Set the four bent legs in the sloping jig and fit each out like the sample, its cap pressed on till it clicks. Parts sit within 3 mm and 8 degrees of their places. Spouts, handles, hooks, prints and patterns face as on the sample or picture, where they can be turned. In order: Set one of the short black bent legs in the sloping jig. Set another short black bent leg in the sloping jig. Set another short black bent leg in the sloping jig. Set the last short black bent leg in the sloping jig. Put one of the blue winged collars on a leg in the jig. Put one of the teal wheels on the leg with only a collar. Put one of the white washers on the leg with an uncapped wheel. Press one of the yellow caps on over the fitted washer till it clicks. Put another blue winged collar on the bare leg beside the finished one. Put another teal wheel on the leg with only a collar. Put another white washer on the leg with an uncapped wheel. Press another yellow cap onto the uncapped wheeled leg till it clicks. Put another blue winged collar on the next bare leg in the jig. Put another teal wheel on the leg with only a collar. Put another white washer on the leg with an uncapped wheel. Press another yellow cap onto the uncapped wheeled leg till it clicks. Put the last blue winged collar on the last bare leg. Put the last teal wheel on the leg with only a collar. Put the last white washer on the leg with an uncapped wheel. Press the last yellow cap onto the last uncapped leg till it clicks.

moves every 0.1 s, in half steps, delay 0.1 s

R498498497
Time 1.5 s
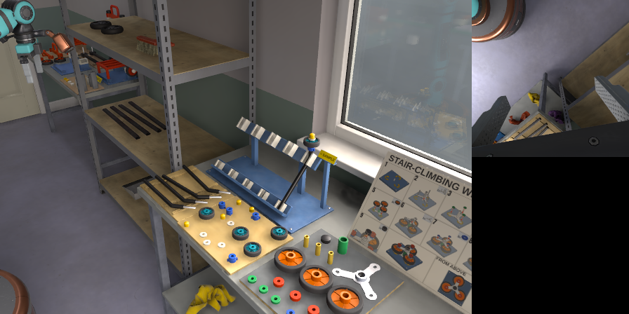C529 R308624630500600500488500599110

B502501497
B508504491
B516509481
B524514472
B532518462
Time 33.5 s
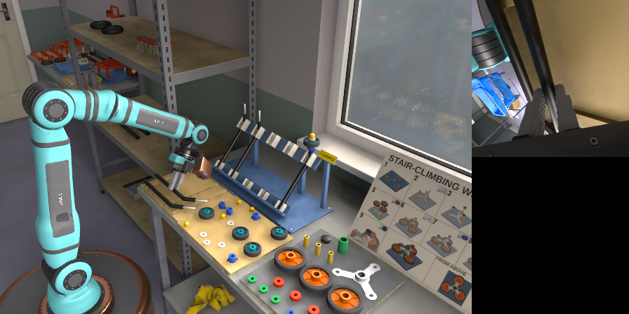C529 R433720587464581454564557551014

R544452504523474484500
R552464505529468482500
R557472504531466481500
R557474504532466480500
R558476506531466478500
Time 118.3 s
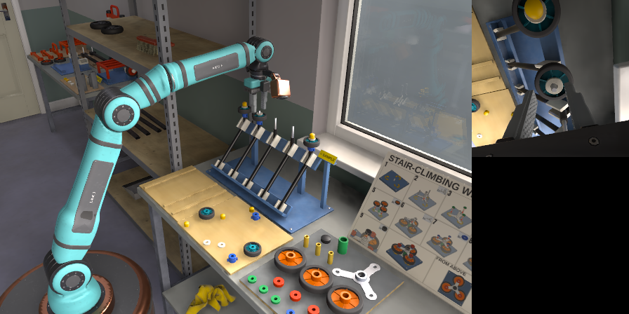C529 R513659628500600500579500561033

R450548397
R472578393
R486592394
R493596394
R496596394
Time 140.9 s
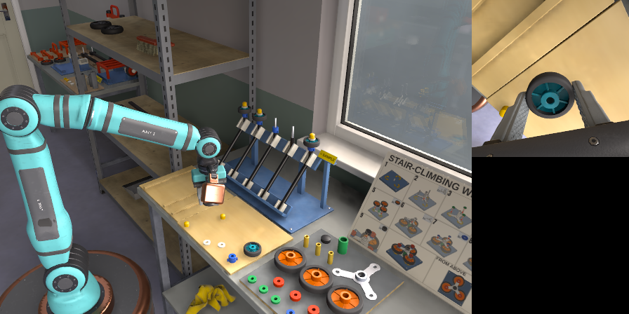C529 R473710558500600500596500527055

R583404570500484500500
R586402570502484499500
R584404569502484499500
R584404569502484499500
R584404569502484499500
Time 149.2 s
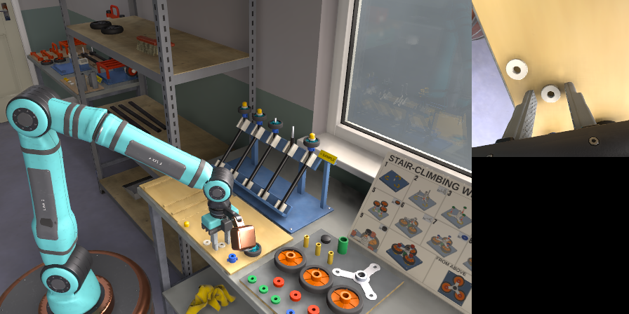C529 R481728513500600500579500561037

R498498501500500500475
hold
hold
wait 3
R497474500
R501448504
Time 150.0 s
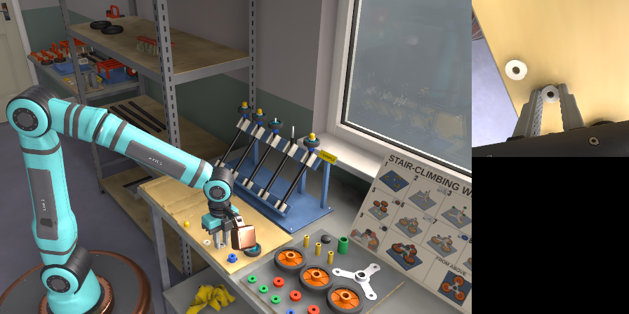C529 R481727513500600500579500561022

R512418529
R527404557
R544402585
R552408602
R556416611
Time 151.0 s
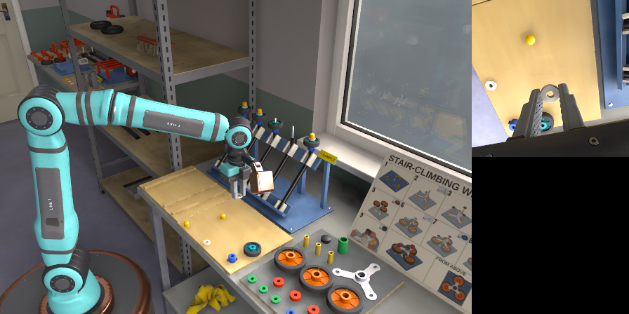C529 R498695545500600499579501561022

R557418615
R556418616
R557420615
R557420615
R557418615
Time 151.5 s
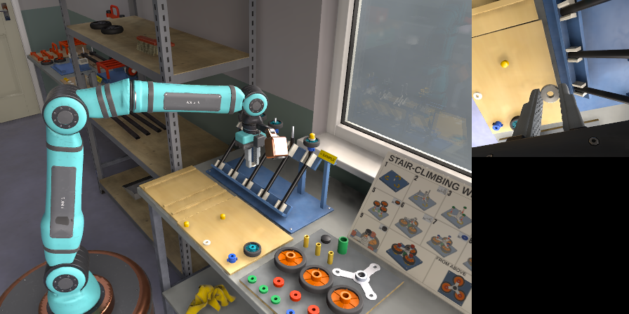C529 R510679569500600499579501561022

R557418615
R556420616
R557424618
R559434621
R559446621
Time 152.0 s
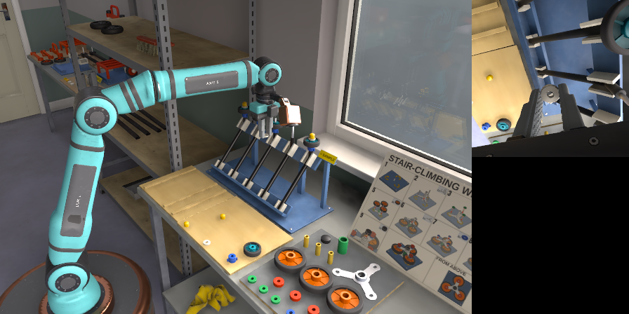C529 R522664592500600499579501561022

R554464608
R544478588
R528488555
hold
R502496509
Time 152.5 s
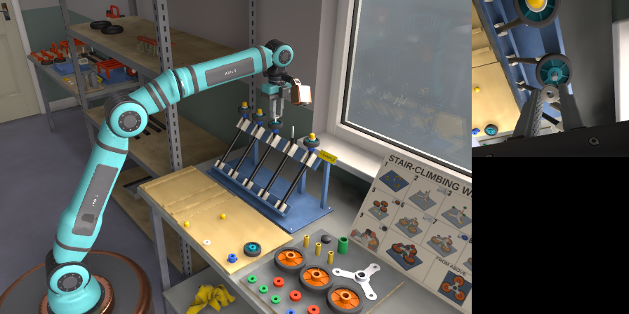C529 R532658611500600499579501561022

hold
hold
hold
R492504506
R487510515
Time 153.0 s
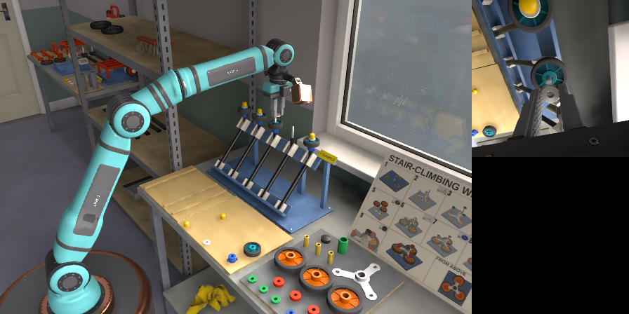C529 R532658612500600500579500561022

R487516515
R490520510
R494522502
R496524498
R498518497
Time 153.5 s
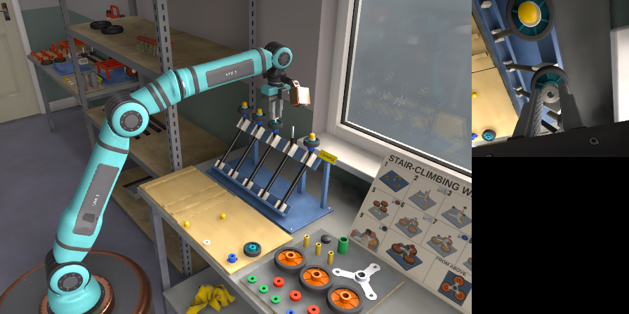C529 R530662613500600500579501561022

R499512498
hold
hold
hold
hold
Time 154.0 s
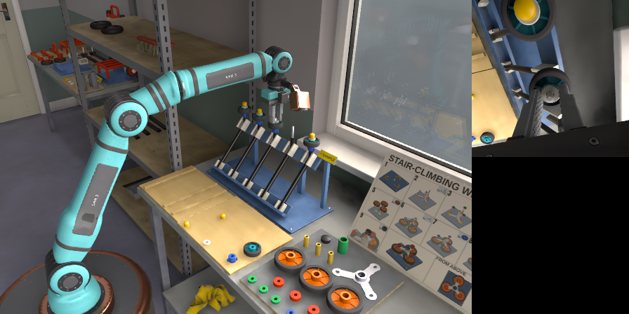C529 R530665613500600500579500561022

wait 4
R494496499502498499515
hold
hold
R497496500500500500500
R498484501
R497460500
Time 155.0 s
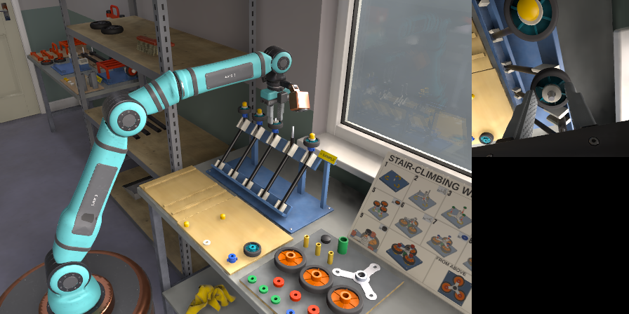C529 R530665613500600500579500561037

R478450484
R445460456
R419492429500500500494
R410530411
R416564406
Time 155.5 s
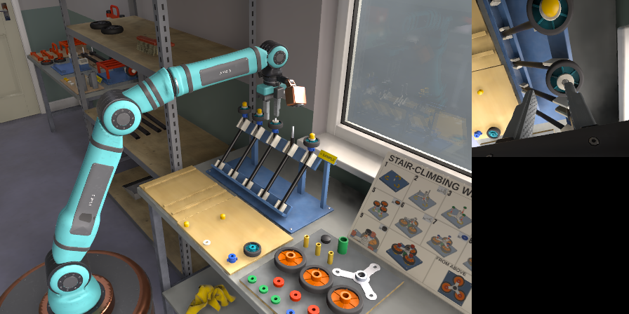C529 R522659606500600500579500561031

R426586406
R430594408
R430596408499500498500
R430596408
R430596408
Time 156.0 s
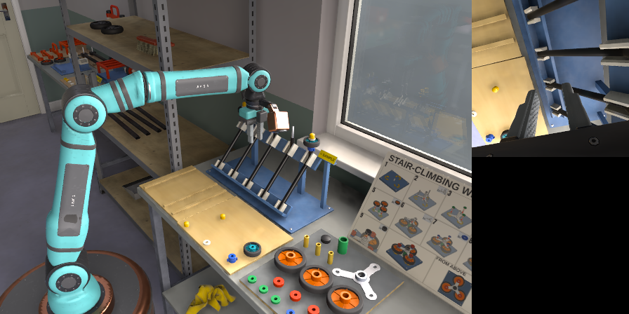C529 R508677587500600501579500561031

R432596406
R433596408
R432596406
R433596408
R432596406
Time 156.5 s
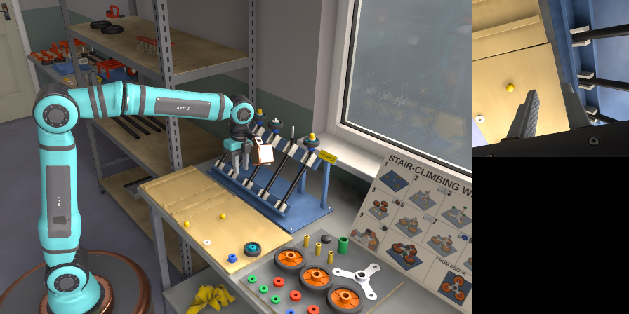C529 R495697569500600500579500561031

R431596409
R436588415
R447574430
R463552450
R478528472
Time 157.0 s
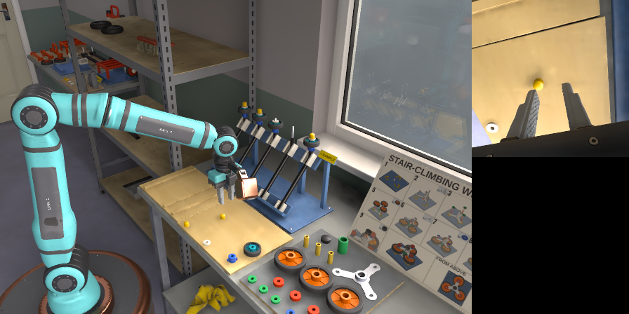C529 R483715552500600501579500561031

hold
hold
hold
hold
R499512498
R499528498
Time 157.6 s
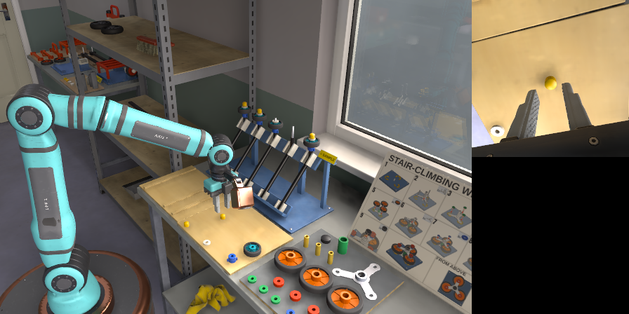C529 R481718549500600500579500561031

R499542498
R499546498
R497538500
R497524500
hold
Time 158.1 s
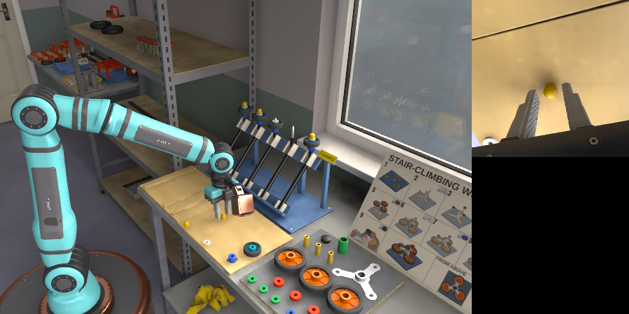C529 R481726549500600500579500561031

R497502500
hold
R497498500500500500469
hold
hold
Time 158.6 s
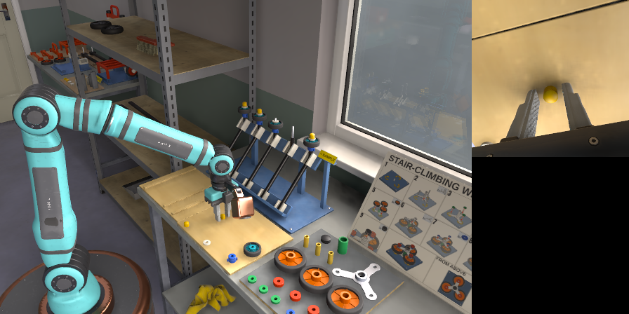C529 R481727549500600500579500561017

hold
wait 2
R498472501
R501446504
R514414522
R533394542
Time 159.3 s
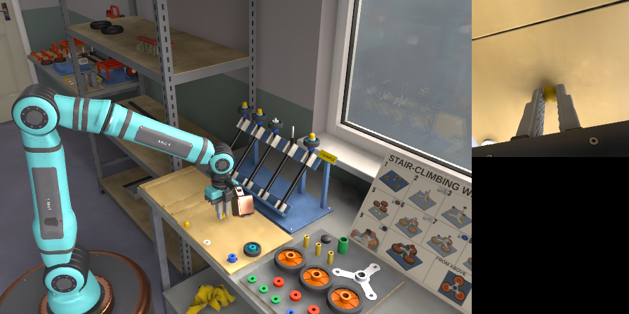C529 R481723549500600500579500561016

R551390565
R562392579
R568394587
R570396590
R570396590
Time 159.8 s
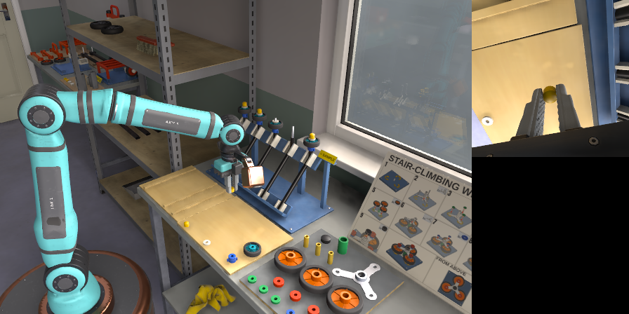C529 R492701563500600500579500561016

R570398590
R569398588
R570398590
R570398590
R570396590
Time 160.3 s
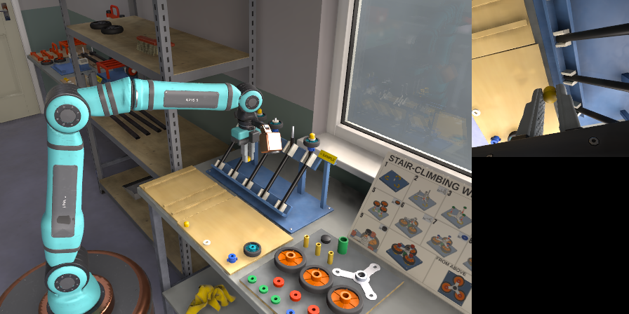C529 R507681581500600500579500561016

R570398590
R572402591
R577414598
R579430601
R573454593
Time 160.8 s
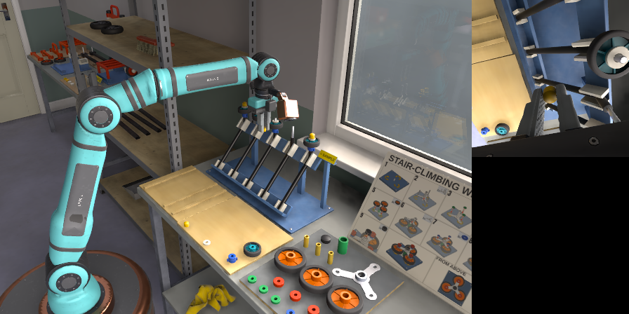C529 R522662599500600500579500561016

R559474576
R537488550
hold
hold
hold
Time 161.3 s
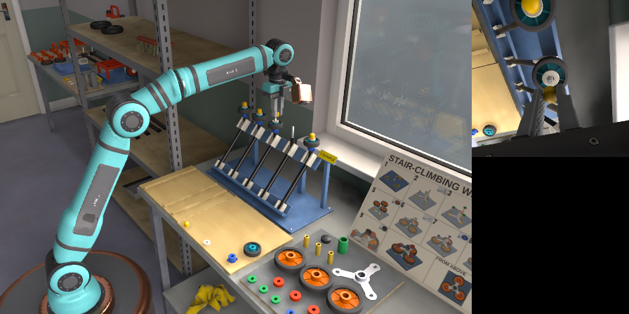C529 R532657612500600500579500561016

hold
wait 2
R492502506
R489508511
R487516513
R491522507
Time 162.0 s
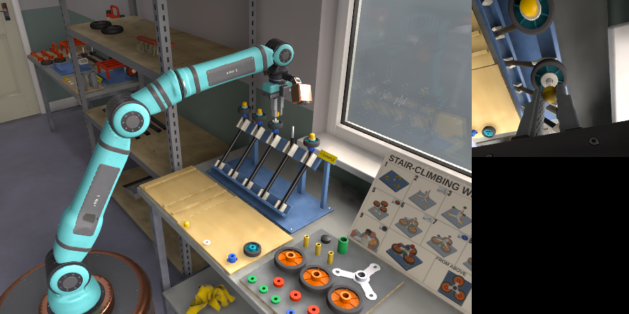C529 R531659613500600500579500561016

R494526502
R496528501
R497522500
hold
R497500500
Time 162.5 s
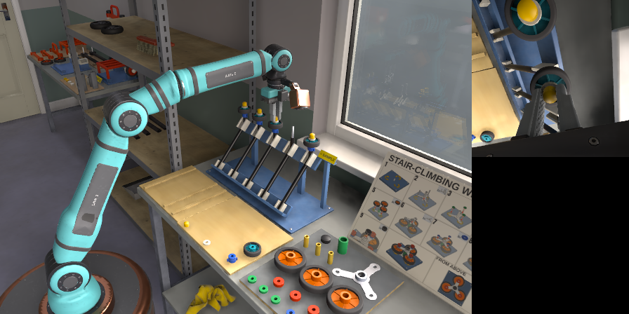C529 R530663613500600500579500561016

R497490500
R497488500
hold
hold
hold
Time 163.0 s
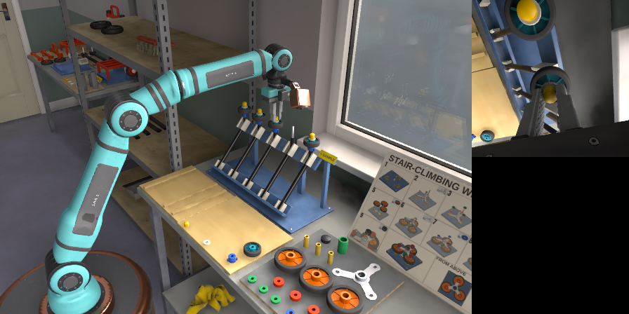C529 R530662613500600500579500561016

R496494501
hold
hold
R497498500
R497500500500500500513
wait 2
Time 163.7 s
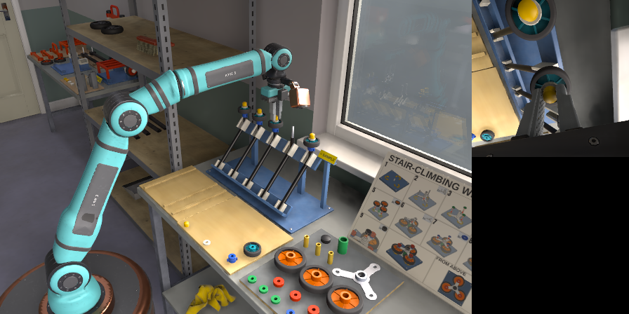C529 R530662613500600500579500561029

hold
R497484500
R494460499
R477452480500496500500
R448462450500486500500
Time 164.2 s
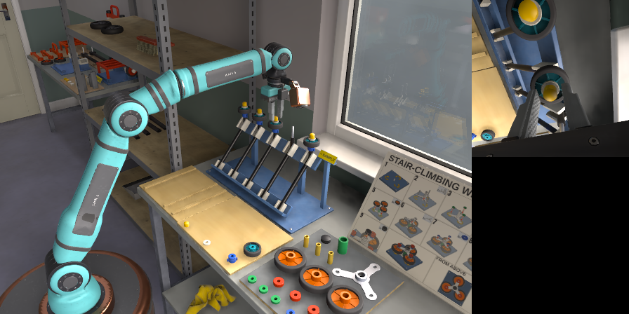C529 R530659613500600500579500561029

R427492417500476500507
R426522393500470500500
R439548380500468500500
R452564375500468500500
R458570372500468500500
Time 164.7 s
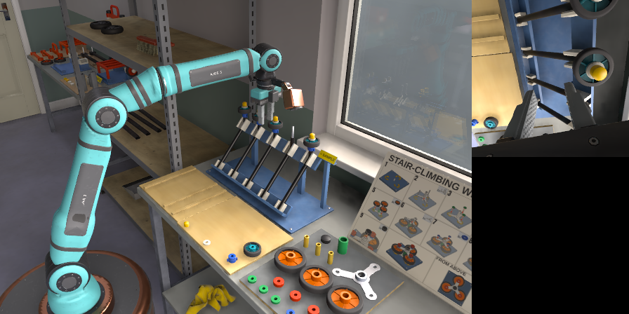C529 R519661595500600500567500574036

R458570372500468500500
R458570372500468500500
R458568372499468498500
R460568371499468498500
R460570371499466498500
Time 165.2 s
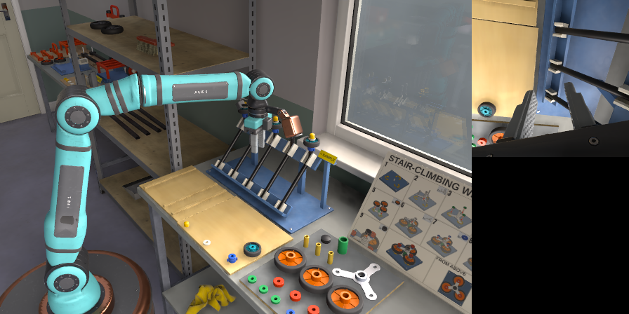C529 R511676570500600501549500587036

R460570371499466498500
R460570371499468498500
R458570372497468500500
R460570371498468501500
R461570373498468501500
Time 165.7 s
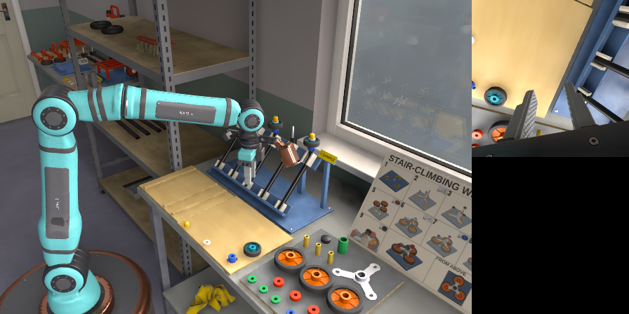C529 R504691544500600500527500596036

R461570373500468500500
R458568372499468498500
R458570372499468498500
R460570371499468498500
R461570373500468500500
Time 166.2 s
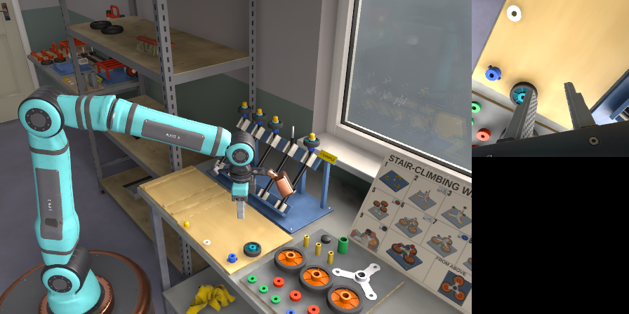C529 R496706518500600500505500600036

R464562383500470500500
R469552402499474498500
R477536432497482500500
R485520461
hold
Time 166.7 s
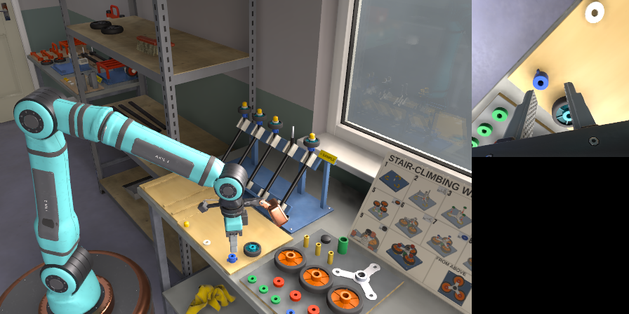C529 R490717497500600501487499599036

hold
R499496498500500500500
hold
hold
R500510500500496500500
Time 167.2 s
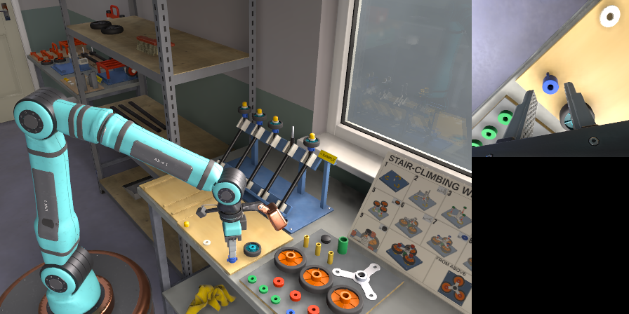C529 R490718496500600500486500599036

R502522499500490500500
R502534499
R500538500
R498532501
R498522501
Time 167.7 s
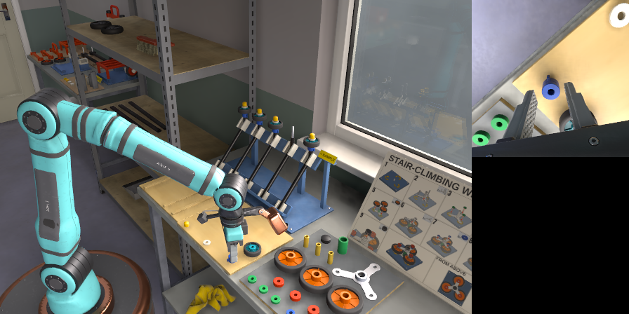C529 R491724496500600500481500598036

hold
R497502500
hold
R497498500500500500475
hold
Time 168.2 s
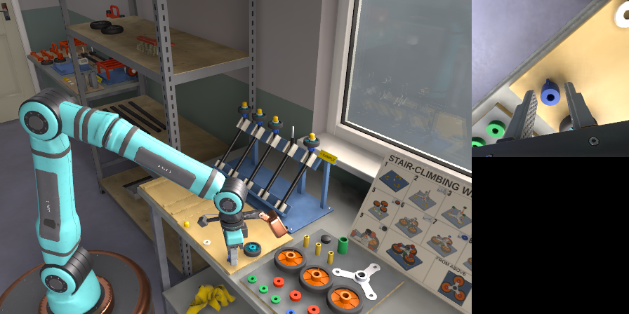C529 R490726496500600500481500598026

hold
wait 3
R498472501
R502446506
R514416527500508497500
R529404556499518498500
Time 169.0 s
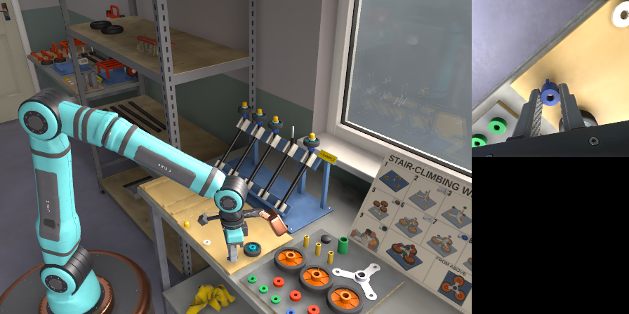C529 R491721497499600500481500598022

R547404583500528500500
R556410601500534500500
R562416609502536499500
R563418613502538499500
R565418615502538499500
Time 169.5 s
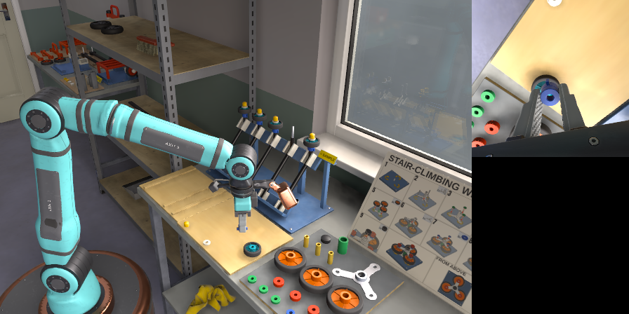C529 R501703514500600500502500600022

R565418615500538500500
R563418613500538500500
R563418613500538500500
R563418613502538499500
R563420613502536499500
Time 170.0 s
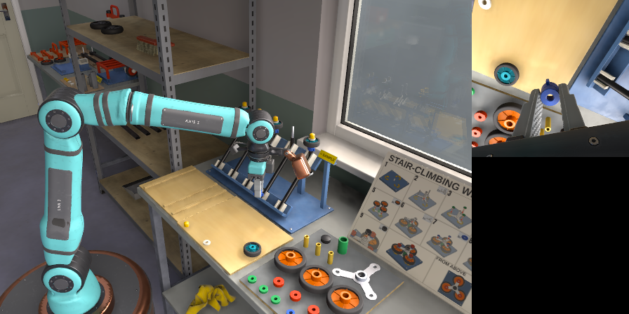C529 R514687537500600499528501596022

R563420613502536499500
R563418613502538499500
R563418613501538502500
R565420612501538502500
R565420612500538500500
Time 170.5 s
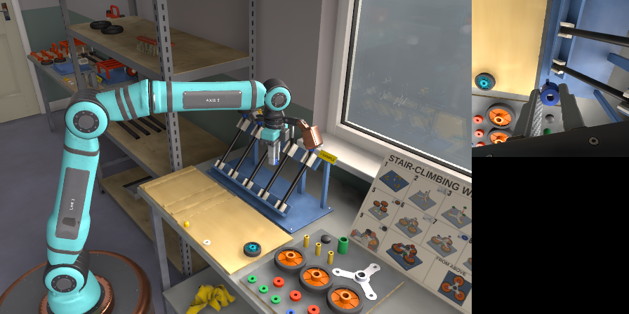C529 R528671560500600500553500585022

R565424615502538499500
R567432618502538499500
R567446618502536499500
R561464607500530500500
R548478587500524500500
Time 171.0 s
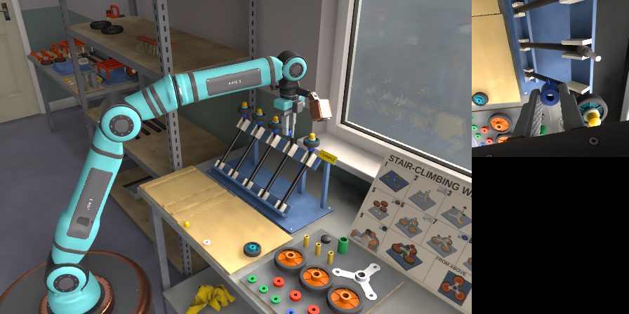C529 R541658583500600500573500568022

R528488555501516502500
R513494526
hold
hold
hold
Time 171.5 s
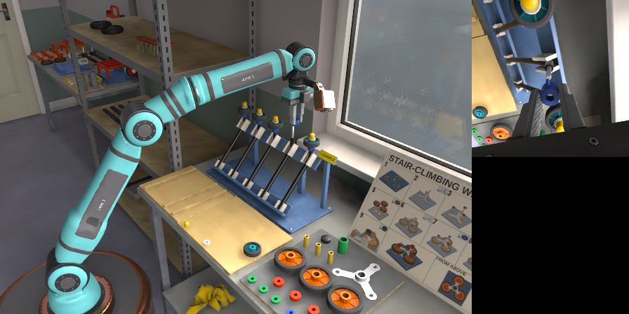C529 R547656592499600500579500561022

hold
hold
R490506510
R482514519
R482526519499500498500
R487534513
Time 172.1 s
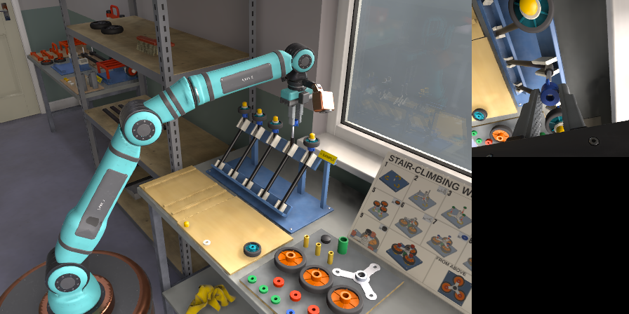C529 R545658595499600500579500561022

R494536502
R497536500
R497538500
R497546500
R497544500
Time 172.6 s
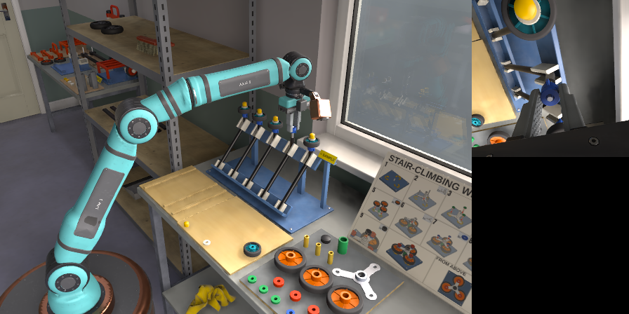C529 R545667595500600500579500561022

R497538500
R497526500
R497516500
R497508500
hold
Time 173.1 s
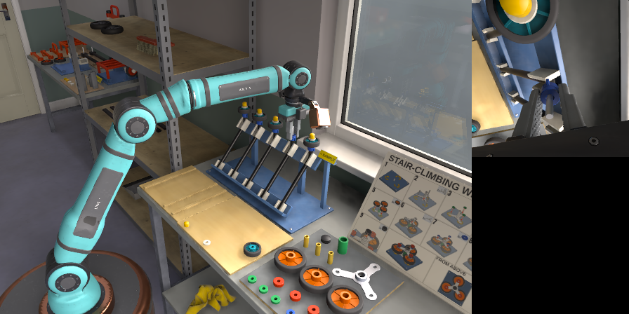C529 R545673595500600500579500561022

hold
hold
R497496500502500499513
hold
hold
R497496500500500500500
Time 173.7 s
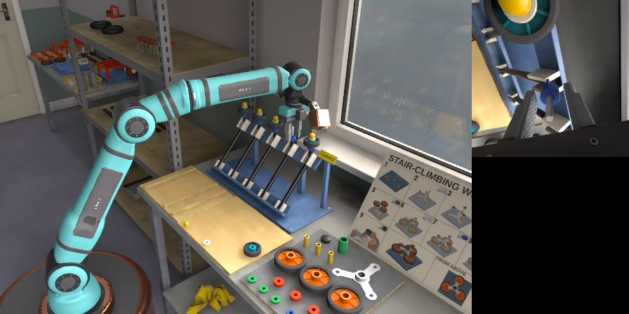C529 R545673595500600500579500561035

R497492500
R497472500
R494446499
R488414494
R476400483500502500500
